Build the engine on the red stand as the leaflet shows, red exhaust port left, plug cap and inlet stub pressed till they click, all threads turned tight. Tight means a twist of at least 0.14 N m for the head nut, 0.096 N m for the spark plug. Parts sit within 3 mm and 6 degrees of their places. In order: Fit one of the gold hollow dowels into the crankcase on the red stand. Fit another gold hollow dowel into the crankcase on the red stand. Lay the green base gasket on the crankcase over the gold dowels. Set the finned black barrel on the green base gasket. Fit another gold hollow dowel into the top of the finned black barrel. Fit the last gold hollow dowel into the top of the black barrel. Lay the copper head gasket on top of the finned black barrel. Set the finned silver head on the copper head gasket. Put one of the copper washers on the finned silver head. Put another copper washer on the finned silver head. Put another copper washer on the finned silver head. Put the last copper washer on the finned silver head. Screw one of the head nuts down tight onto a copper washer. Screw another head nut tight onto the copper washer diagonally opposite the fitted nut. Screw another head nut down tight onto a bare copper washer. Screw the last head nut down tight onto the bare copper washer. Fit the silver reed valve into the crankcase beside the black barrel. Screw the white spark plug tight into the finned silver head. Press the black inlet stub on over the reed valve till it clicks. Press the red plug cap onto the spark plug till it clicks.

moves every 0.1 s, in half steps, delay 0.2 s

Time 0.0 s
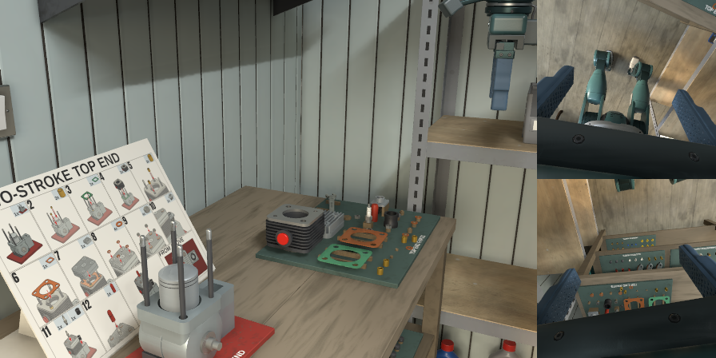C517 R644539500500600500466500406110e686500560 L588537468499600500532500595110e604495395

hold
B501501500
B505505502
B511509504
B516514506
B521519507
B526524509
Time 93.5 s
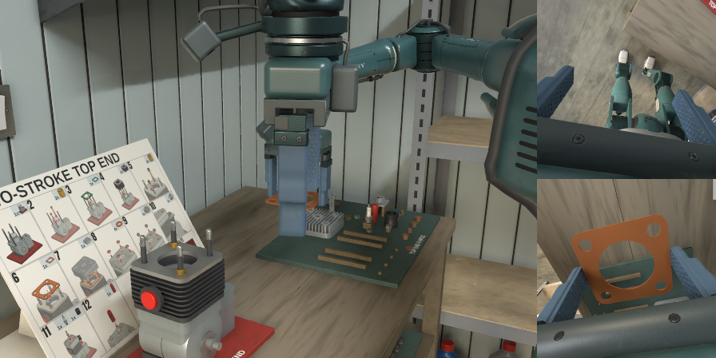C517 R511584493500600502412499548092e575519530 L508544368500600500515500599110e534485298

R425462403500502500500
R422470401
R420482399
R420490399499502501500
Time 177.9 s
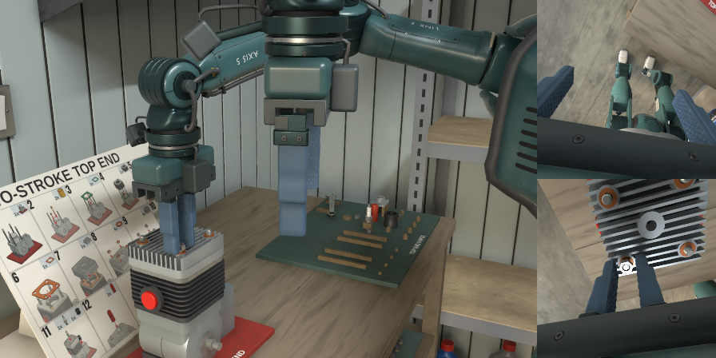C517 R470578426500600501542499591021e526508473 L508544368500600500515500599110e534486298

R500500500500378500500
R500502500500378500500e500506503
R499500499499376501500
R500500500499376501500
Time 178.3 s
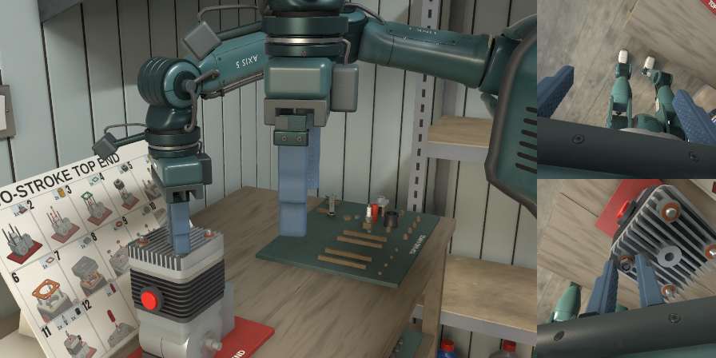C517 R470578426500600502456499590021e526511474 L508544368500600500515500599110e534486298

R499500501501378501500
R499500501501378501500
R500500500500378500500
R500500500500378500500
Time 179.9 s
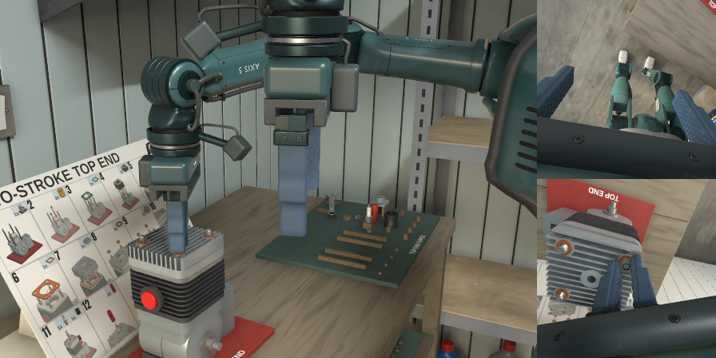C517 R470578426498600500498500400012e526517477 L508544368500600500515500599110e534486298

R500500500500616500500
R500500500499616499500e500486494
R500500500499618499500
R500500500500618500500
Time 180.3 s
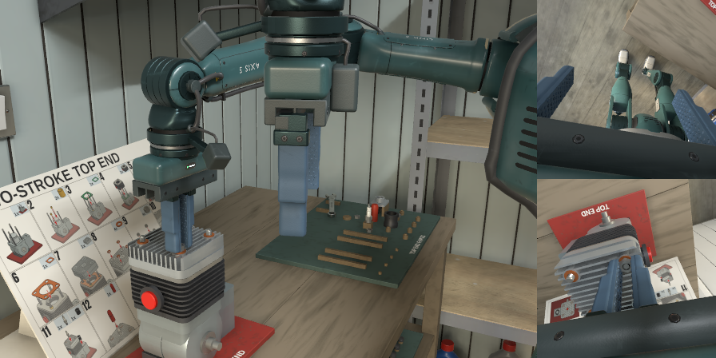C517 R470578427498600501437500422012e526516477 L508544368500600500515500599110e534486298

R500500500500618500500
R500500500500618500500
R499500499499618499500
R499502499499618499500
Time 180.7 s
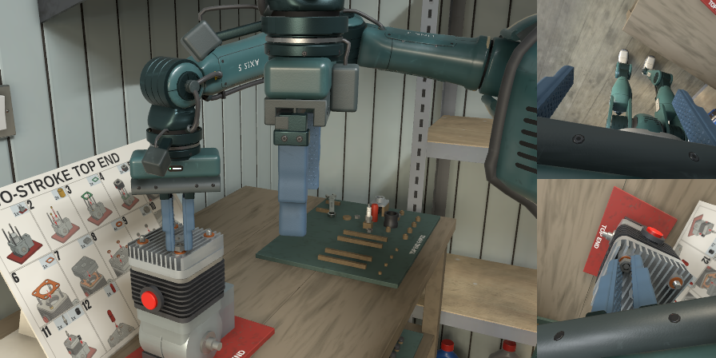C517 R470578427499600502400499497012e526513476 L508544368500600500515500599110e534486298

R499502499500618500500
R499502499500618500500
R499502499500618500500e503482494
R499502499500616500500
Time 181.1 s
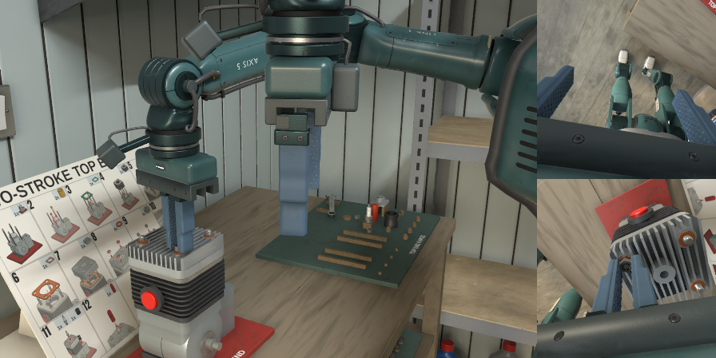C517 R470578427500600502433499574012e526512475 L508544369499600500515500599110e534486298

R499502499500616500500
R499502499500618500500
R497502500500618500500
R499502501500618500500
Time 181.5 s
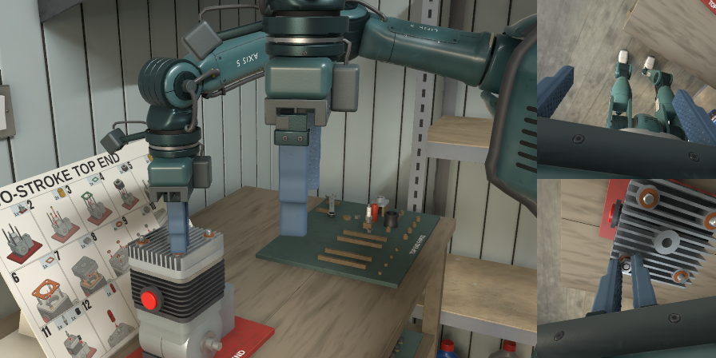C517 R470578426500600501512499599012e526509474 L508544368499600500515500599110e534486298

R499502501500618500500
R499502501500618500500
R499502501500618500500
R499502501500618500500
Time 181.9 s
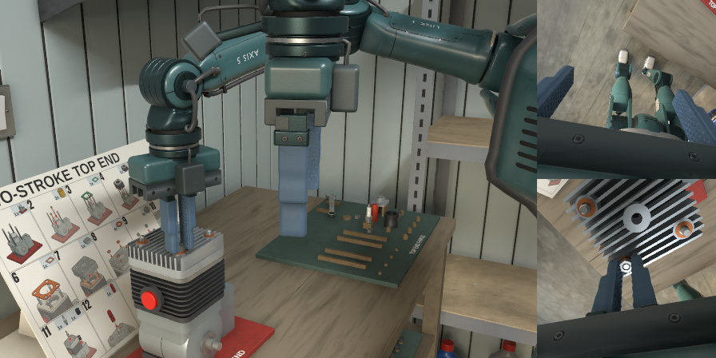C517 R470578426500600500583500556012e527507473 L508544368500600500515500599110e534486298

R500502503499618499500
R500502503499610499500e503480489
R501502501501578499500
R501502501501540499510
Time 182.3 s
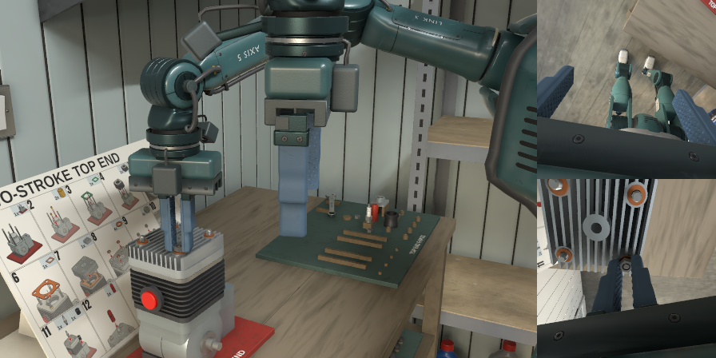C517 R470578426499600499596501473012e527504472 L508544368500600500515500599110e534486298

R501502501501514499509
hold
R500500500500500500500
hold
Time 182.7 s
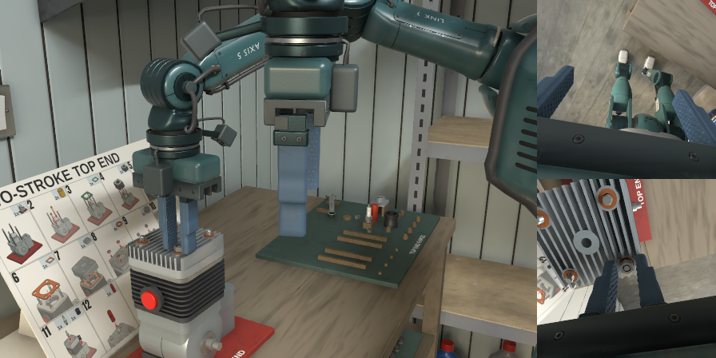C517 R470578426499600500585501448021e528501470 L508544369500600500515500599110e534486298

hold
R500500500500450500500
R500500500500400500500
R500500500500380500500
R500500500500378500500
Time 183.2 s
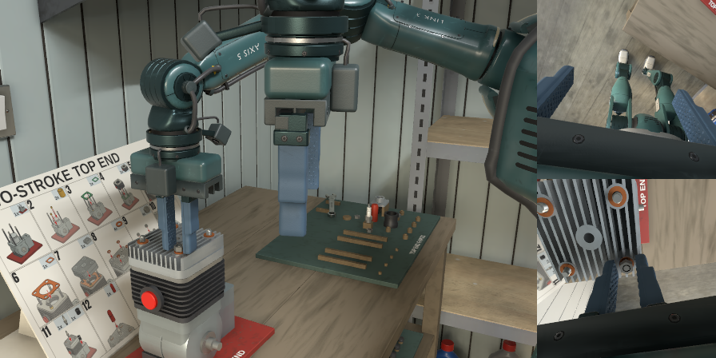C517 R470578426499600500592501460021e527502470 L508544368500600500515500599110e534486298

R500500500500378500500
R500500500501378501500
R500500500500378503500
R500500500500378500500
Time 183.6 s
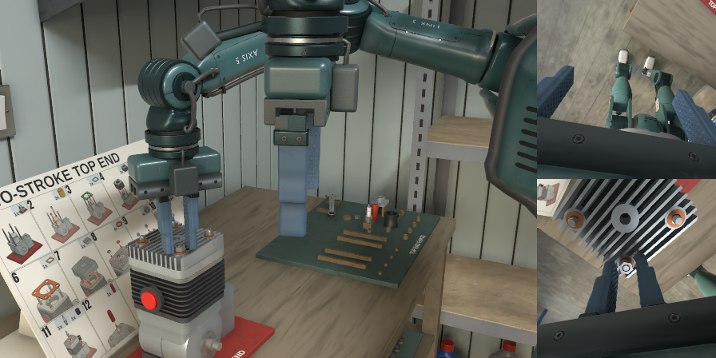C517 R470578426501600500584499555021e527506472 L508544368500600500515500599110e534486298

R500500500500378500500
R499500499500378500500e499510501
R500500500500378500500
R500500500500378500500
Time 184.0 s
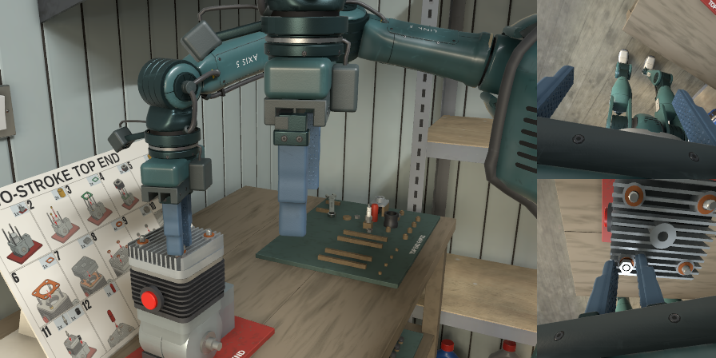C517 R470578426500600501510499600021e526510474 L508544368500600500515500599110e534486298

R500500500500378500500
R500500500500378500500
R500500500501378501500
R500500500499378501500e500504506
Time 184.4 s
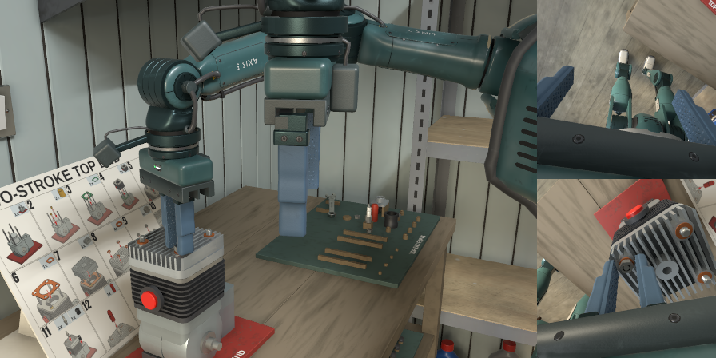C517 R470578426500600502428499570021e526512474 L508544368500600500515500599110e534486298

R499500501500378500500
R499500501500378500500
R499500499500378500500
R500500500500378500500
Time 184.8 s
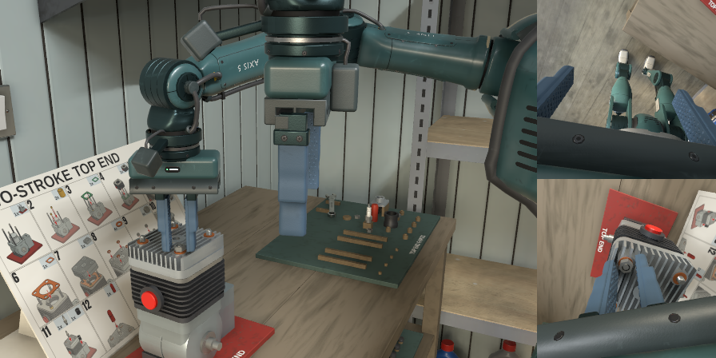C517 R470578427499600502400499499021e526513475 L508544368500600500515500599110e534485298

R500498500501376501500
R500500500501380501500
R501500499500392500500
R500500500500410500479
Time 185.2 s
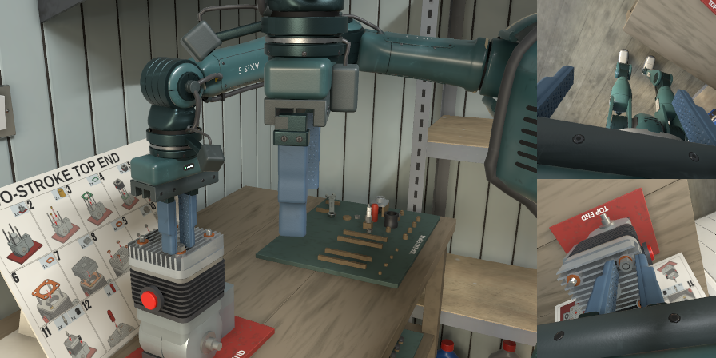C517 R470578427498600501447500415021e526516476 L508544368500600500515500599110e534485298

R500500500500446500500
hold
hold
hold
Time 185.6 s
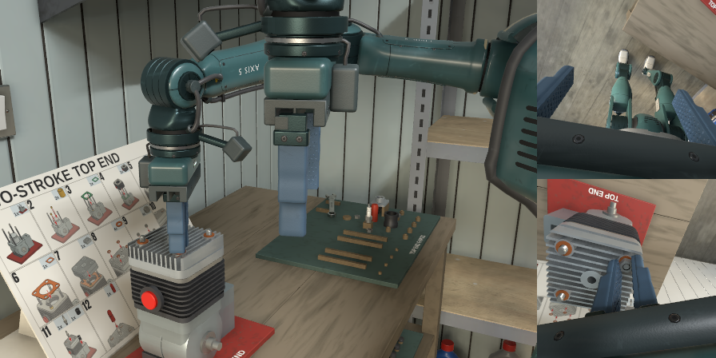C517 R470578426499600500498500400013e526517477 L508544368500600500515500599110e534485298

hold
R500500500500548500500e500492497
R500500500500596500500
R500500500500616500500
R500500500499616499500
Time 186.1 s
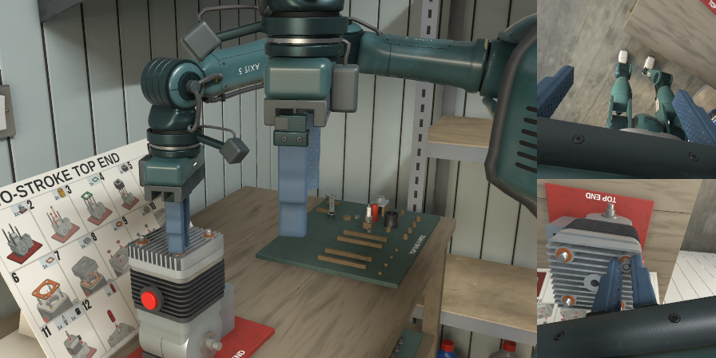C517 R470578426498600501475500403012e526517477 L508544368500600500515500599110e534486298

R500500500499616499500
R500500500500618500500e500488494
R500502500500618500500
R500502500500618500500
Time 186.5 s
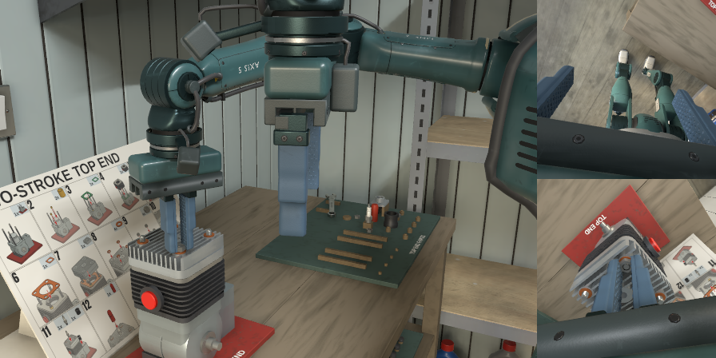C517 R470578427499600501411500455012e526515476 L508544368500600500515500599110e534486298

R499502499500618500500
R499502499499618499500
R499502499499618499500e500486492
R499502499500618500500
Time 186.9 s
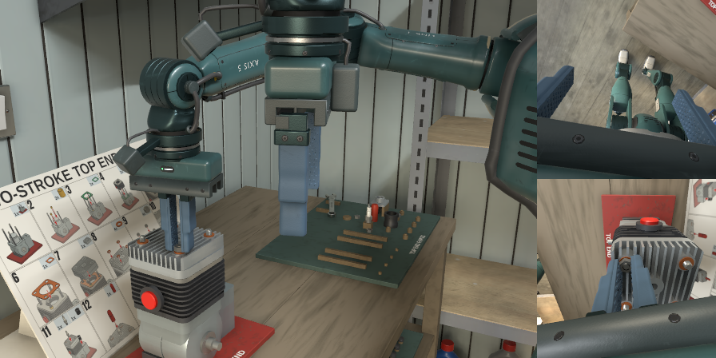C517 R470578427499600502408499539012e526513475 L508544369499600500515500599110e534486298

R499502499500618500500
R499502499500618500500
R499502499500616500500
R499502499500616500500
